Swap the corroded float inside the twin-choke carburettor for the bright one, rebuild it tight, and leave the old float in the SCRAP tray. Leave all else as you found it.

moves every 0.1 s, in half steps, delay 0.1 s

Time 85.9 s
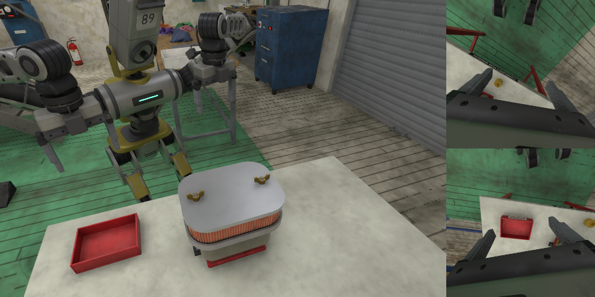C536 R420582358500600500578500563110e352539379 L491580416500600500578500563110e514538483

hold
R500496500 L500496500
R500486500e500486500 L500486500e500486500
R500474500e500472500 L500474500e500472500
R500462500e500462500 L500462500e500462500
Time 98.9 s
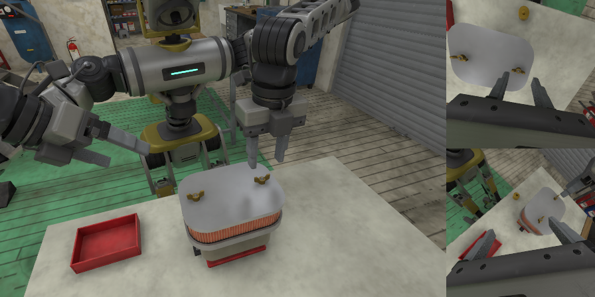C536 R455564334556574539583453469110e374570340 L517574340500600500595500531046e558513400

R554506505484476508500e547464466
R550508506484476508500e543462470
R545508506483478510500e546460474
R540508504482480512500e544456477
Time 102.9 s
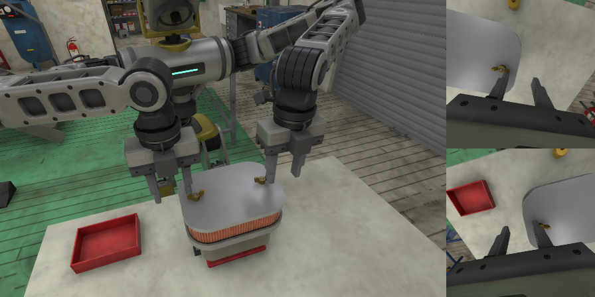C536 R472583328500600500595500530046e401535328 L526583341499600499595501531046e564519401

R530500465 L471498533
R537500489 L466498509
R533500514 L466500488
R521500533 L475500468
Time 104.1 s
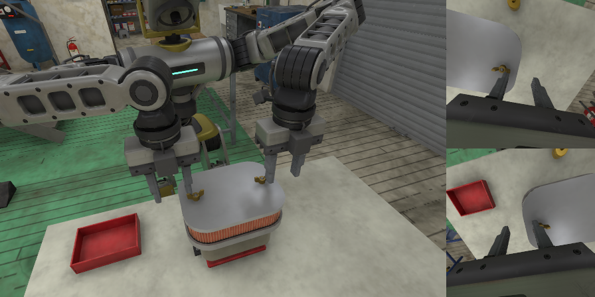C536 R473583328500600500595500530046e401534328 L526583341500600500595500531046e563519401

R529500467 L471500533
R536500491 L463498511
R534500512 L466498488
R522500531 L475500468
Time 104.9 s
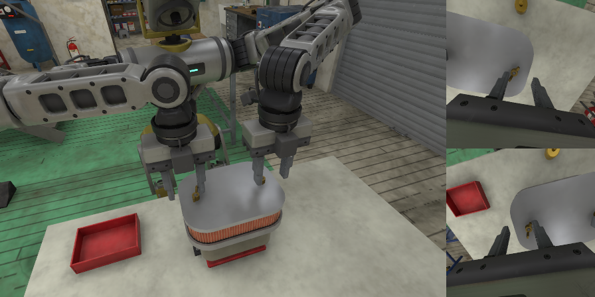C536 R478583331500600499595500530046e407534327 L521583338500600501595500530046e559518398

R466498488e465500505 L533498514
R479500467e477500503 L524498532
R495500455 L506500544
R514500456 L485500541
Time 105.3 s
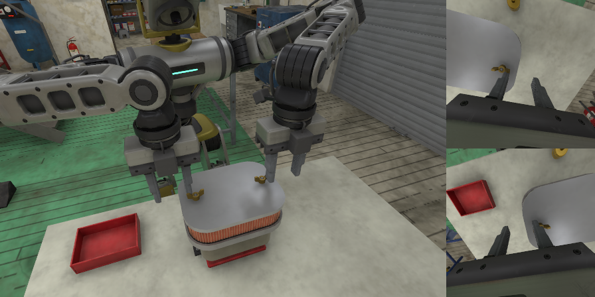C536 R473583328500600500595500530046e401534328 L526583341500600500595500531046e563518401

R529500467 L469500533
R536500491 L463500511e483486493
R533500514 L466500488
R521498533 L476500468
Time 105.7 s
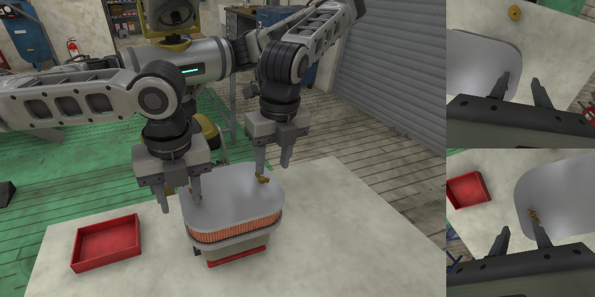C536 R478583323499600500595501530046e406534327 L521583346501600500595499531045e564516404

R505498545 L495500455
R486500544 L516498457
R469500533 L531498467
R464498509 L536500491
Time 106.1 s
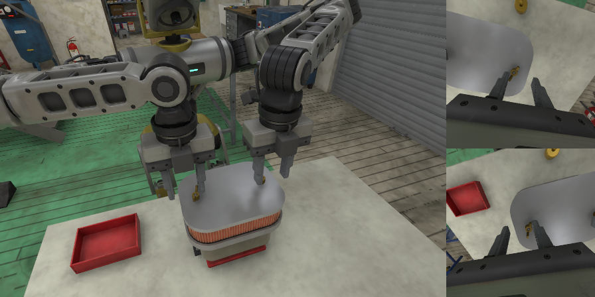C536 R478583331500600499595500530046e407533327 L521582338500600501595500530046e559518398

R468498489 L533500514
R479500467 L523500533
R495500455 L506500544
R516500457 L487500542
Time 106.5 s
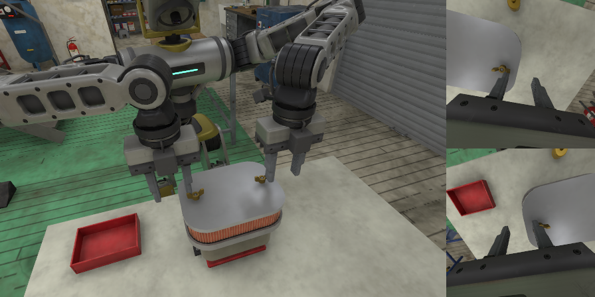C536 R473582328500600500595500530046e401534328 L526582341500600499595501531046e563518401

R529500467 L471500533e498484510
R536500491 L464500509
R531500513 L466500488
R521500533e517488501 L476500468
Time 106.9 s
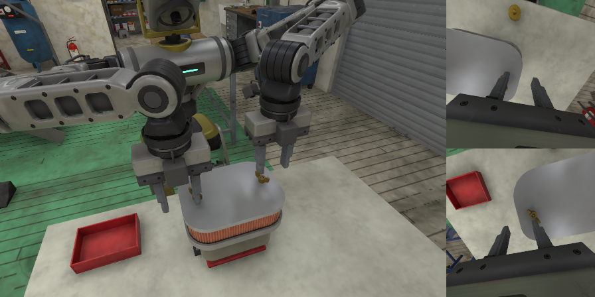C536 R478582323499600500595501530046e406535327 L521582346501600500595499531045e563516404

R505500545 L494500456
R485500546 L515500459
R474500530 L526500470
R488502512 L512502488
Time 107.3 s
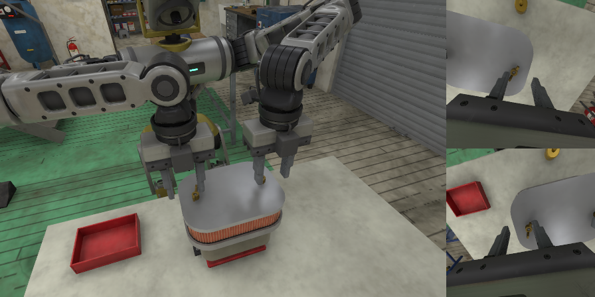C536 R478582331500600499595501530046e407533327 L521582338500600501595500530046e559517398

R510506498 L490506502
R521508491 L481508509
R522508490 L478508510
R522506490 L478506510
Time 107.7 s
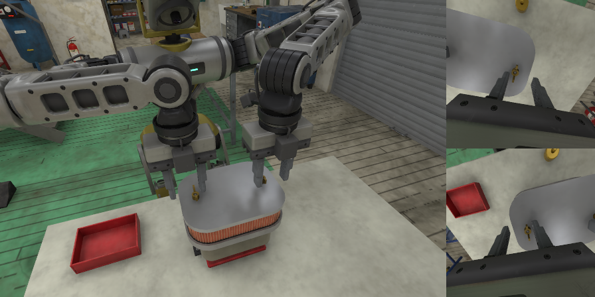C536 R480584331500600500595500530046e407534327 L520584338500600500595500530046e559518397

R519506491 L479506509
R511504494 L487504505
hold
hold
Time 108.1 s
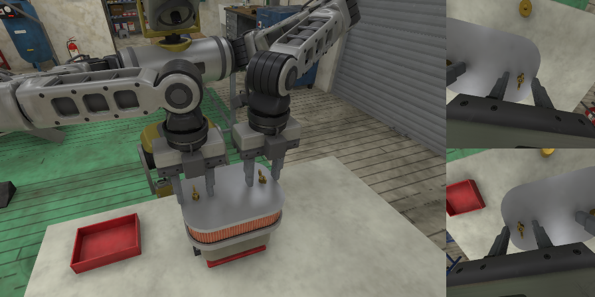C536 R483585329500600500595500530046e411534327 L516585339500600500595500530046e558518397

hold
R500500500500500500460 L500500500500500500460
R500500500500500500460 L500500500500500500460
R500500500500500500460 L500500500500500500475
R500500500500500500487
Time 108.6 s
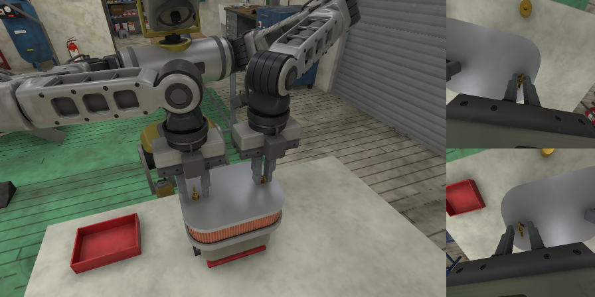C536 R483585329500600500595500530013e411534327 L516585340500600500595500530012e558518397

hold
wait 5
R500494500 L500494500
R500484500 L500482500
R498472504 L500470504
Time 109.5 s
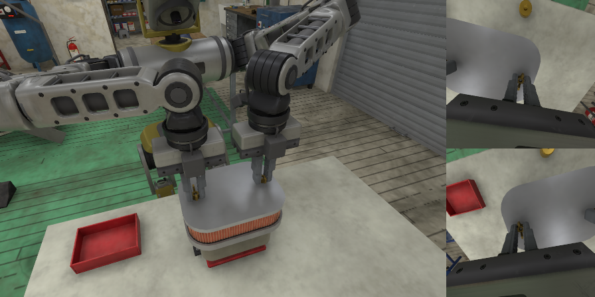C536 R483584329500600500595500530013e411534327 L516584340500600500595500530012e558518397

R494464510 L502464510
R482470532 L508472534e515478532
R462490564e467488506 L515490572e536478554
R450506588e458492506 L520506597e551486569
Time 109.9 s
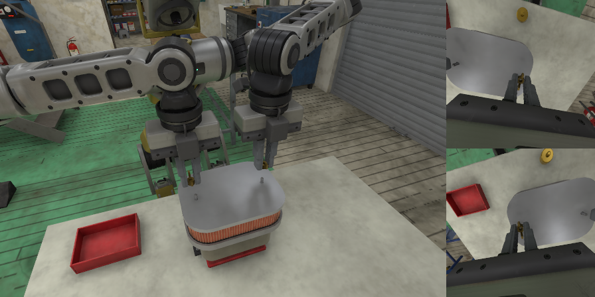C536 R480578334500600500595500530013e410531328 L517578345500600500595500530012e559514400

R446512592e460494507 L521514604e554494573
R450532583 L520534593e546506561
R458562565 L515564573e537520537
R469588543 L509590551e525530513
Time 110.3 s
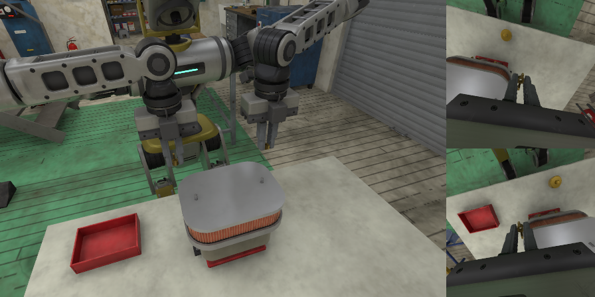C536 R469583353500600499595500530013e402530329 L521583366500600499595500530012e570513415

R480602526 L506602533e516536492
R487606516 L504606521e511540479
R489608511 L503606514
R493606506 L501604507
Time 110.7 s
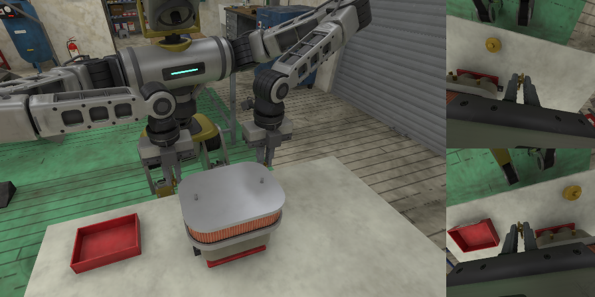C536 R465605358499600500595501530013e400540327 L523605372500600500595500530012e574520414

R497600503 L501600503
R499580502 L500582500
R500552500 L500552500e504542486
R500532500 L500530500e508536497
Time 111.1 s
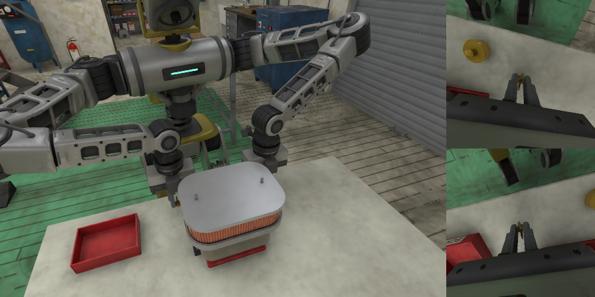C536 R464625359499600500595501530013e402552326 L523625373500600501595500530012e574532407

R500522500 L500520500
R500514500 L500514500
hold
hold
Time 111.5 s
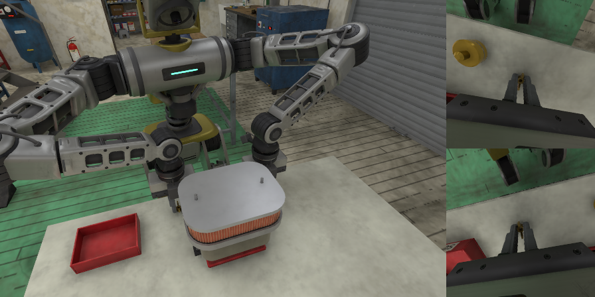C536 R464629359500600500595500530013e403555326 L523629373500600500595500530012e575537406

R500500500500500500540 L500500500500500500540
R500500500500500500540 L500500500500500500540
R500500500500500500540 L500500500500500500540
R500500500500500500540 L500500500500500500540
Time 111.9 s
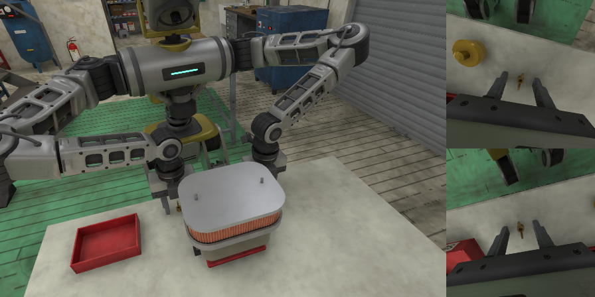C536 R464629359500600500595500530053e403555326 L523629373500600500595500530052e575537406

R500500500500500500540 L500500500500500500540
R500500500500500500524 L500500500500500500527
hold
hold
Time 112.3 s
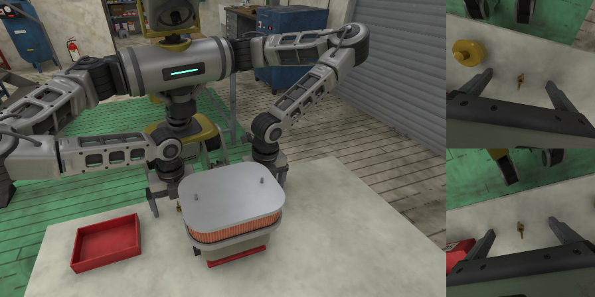C536 R464629359500600500595500530110e403555326 L523629373500600500595500530109e575537406

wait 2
R500494500 L500494500
R496470498 L503472499
R489444495501502498500 L505448498500496500500
R472430490503510499500 L512440496501478503500
R455428483504522500500e429456520 L519442495502460505500
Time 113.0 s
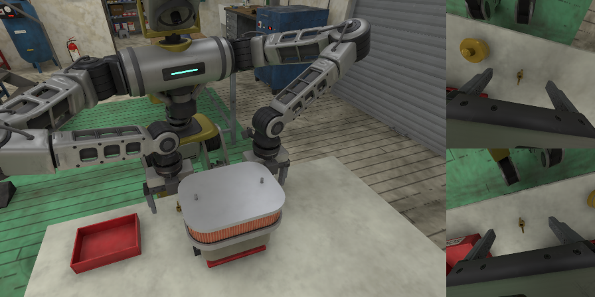C536 R463623358500600500596500529110e400552326 L523623373500600500595500531109e576534409

R459440478505536498500 L524446490504450506500
R471456475506548496500 L524448489504448506500
R480466470508554497500 L524452484504448506500
R485468468507554499500 L522458479503448508500e503482523
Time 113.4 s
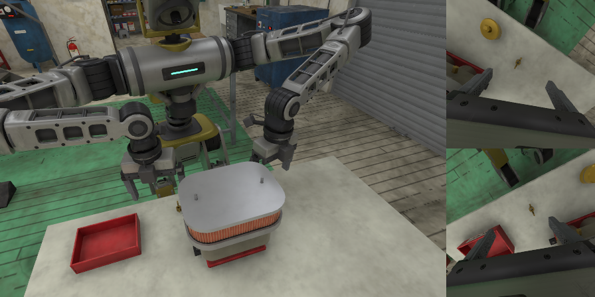C536 R455610354503600503600497505110e385545331 L528611371495600501579503561109e579529417

R491472464507554499500 L520466474503448508500
R499474461508554497500 L515474469504450506500
R510482456508554497500 L510480465504450506500
R518486453506554496500e502492501 L509484463504448506500
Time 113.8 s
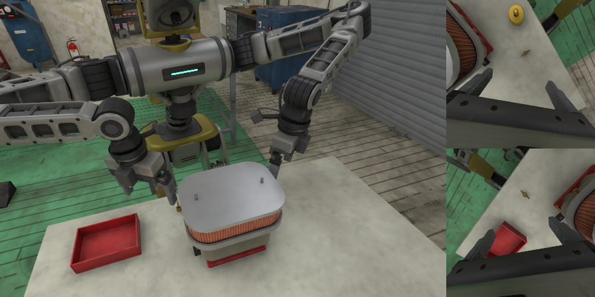C536 R453603346507599507593496464110e377544335 L532603366489599501549504587109e579527420

R523490451506554496500e505490498 L509488458503448508500
R524492449506554496500 L506490455501450507500
R525492450508554497500 L504492454502450505500
R525492450508554497500 L504492454504450506500
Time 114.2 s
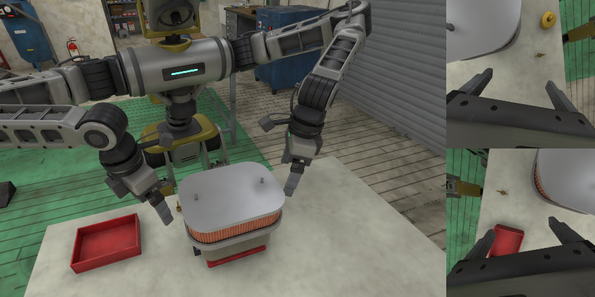C536 R457601336513599508571497429110e378543335 L534600357484599498512504599109e578526417

R528494455506552496500 L502494460504450506500e487494479
R531496463506548496500 L493498465502454505500e486490481
R533502477503534497500 L483502469500470504500e484494476
R539508490501516498500 L473508471501488503500
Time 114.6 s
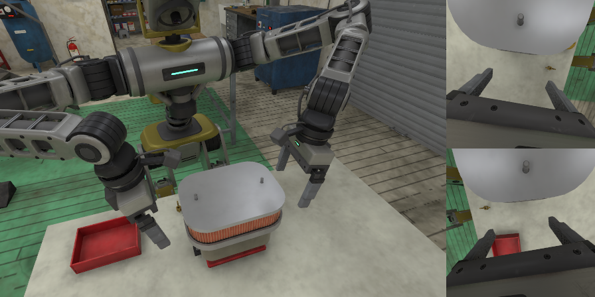C536 R463599326519598508538500407110e382543333 L534599348481598494475501597109e575525413

R541510500500506500500 L467512480
R540510508 L465510485
R532506511 L470506489
R525502508 L475502492
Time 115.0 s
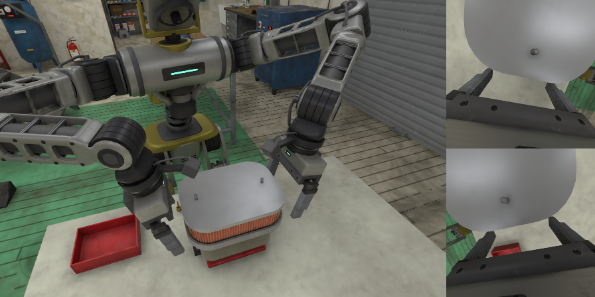C536 R472601325520598507530501405110e390543330 L527601343480598494470500595109e571525406

R521500507 L477500493
R523500507 L479500493
R527500509 L473500493
R534500512 L465500490
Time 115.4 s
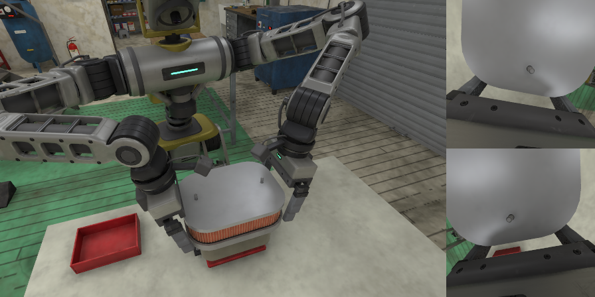C536 R475601327518598506530501405110e394543328 L524601342482598495470500595110e569525404

R536500513
L463500489
hold
hold
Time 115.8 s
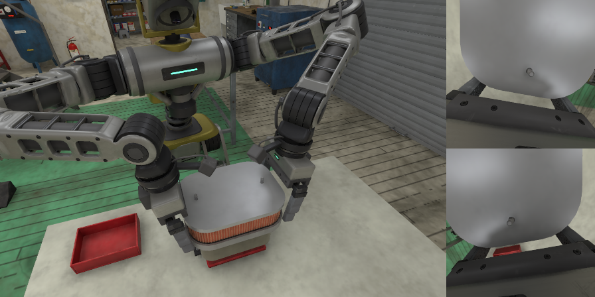C536 R475601327514599505530501405110e396542328 L524601342485599496470500595110e568524403

R537482511 L463482489
R537464511 L463464489
R534446512 L463448491
R534438512e503474503 L463440489
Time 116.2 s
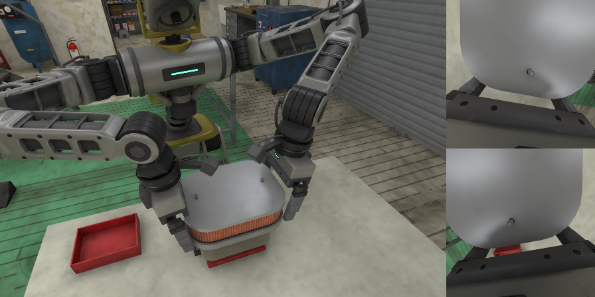C536 R475600326513599506531502405110e396541328 L524599342486599497470499595110e567524403

R534442512 L463442489
R534444512 L463444491e494478508
R534442512 L463444491
R534442512 L463444491
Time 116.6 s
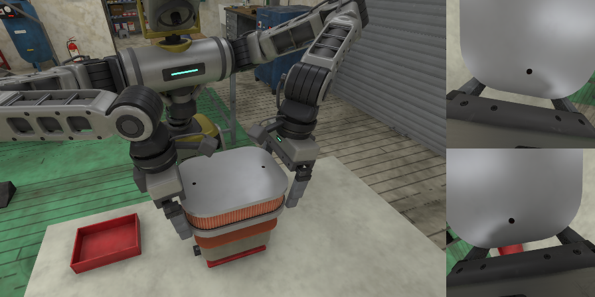C536 R475590326513599506531502405110e396536329 L524589342486599497470499595110e567519405

R534442512 L463444491
R536444513 L466444492
R550450521 L478452500
R565462532 L494462510
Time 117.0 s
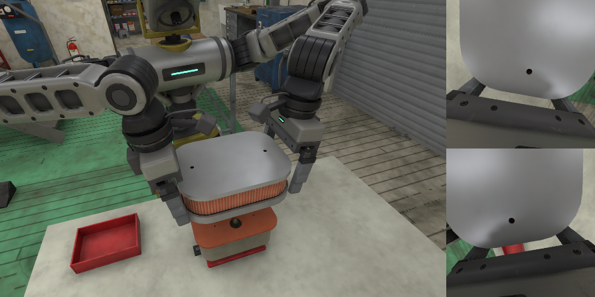C536 R476580326513599506531501405110e397532329 L524579342486599497470499595110e566516407

R585476546 L514476523
R600486557 L531486535
R609490561 L539492540e543512564
R611490562 L539494540e538514564
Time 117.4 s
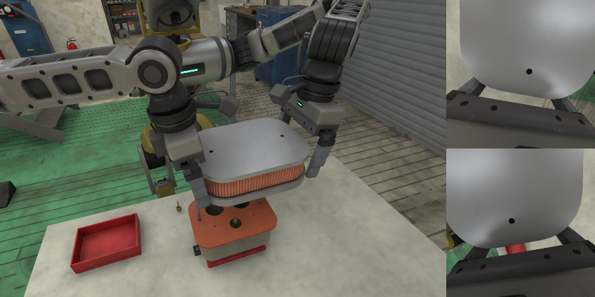C536 R486576332513599505531501405110e407529329 L534576348486599496470499595110e572516415

R608490563 L539494540e535518562
R608490563 L540494539
R610490564e582488517 L542494539
R610492564 L542494539
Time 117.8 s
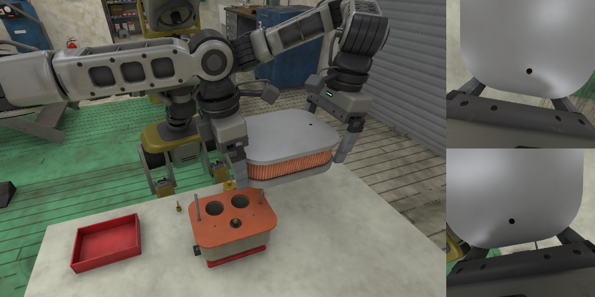C536 R502577343512599505531501405110e424527330 L551576358486599496470499595110e580519429

R610490564 L540494539
R610490564 L540494539
R610494564 L540500539495500513500e514526556
R606502562 L538508538e511526552
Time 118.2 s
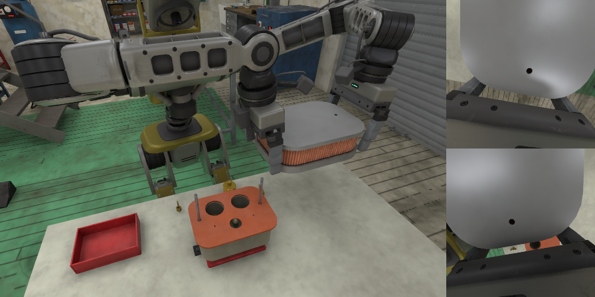C536 R519577353512599505531501405110e442525335 L567576368486599496470500595110e585526442

R600520557 L532526533e509530545
R588540550 L520546526
R572560541 L505564515
R557572530 L489576506
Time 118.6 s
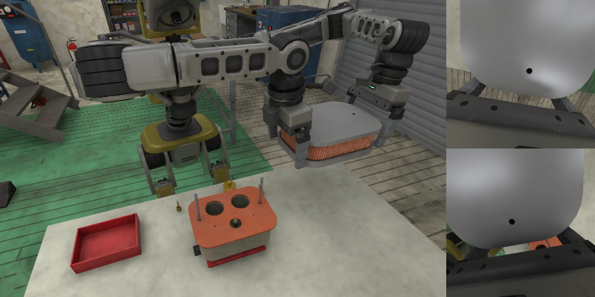C536 R533584362512599505531501405110e456529342 L582583378486599496469500595110e587532452

R549576527 L480582500
R546574526 L478582500
R546574526 L478582500
R546574526 L478582500
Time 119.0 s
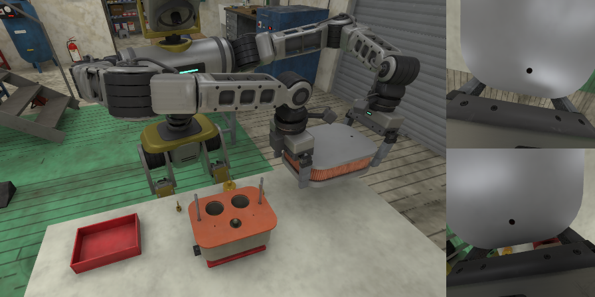C536 R538603364512599505531501405110e462538343 L586602380486599496469500595110e588538454

R546572526 L478580500e504534500
R544564525 L477572497e504536495
R541546521 L474554495e502524494
R535526519 L469534491e501512492
